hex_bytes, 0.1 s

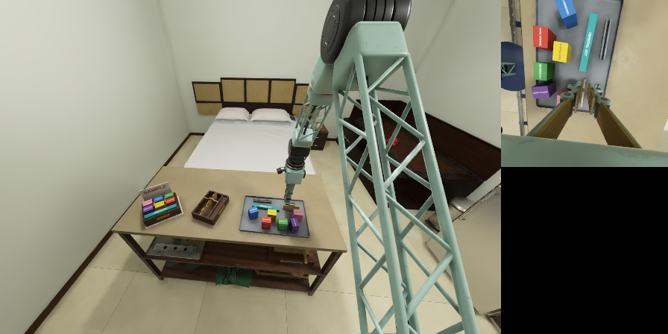R 217 744 664, -2 100 0, 12 0 99, 17. Camera 1665, 0 61 79, 100 0 0

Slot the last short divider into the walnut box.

7E87FD84F800800800E73
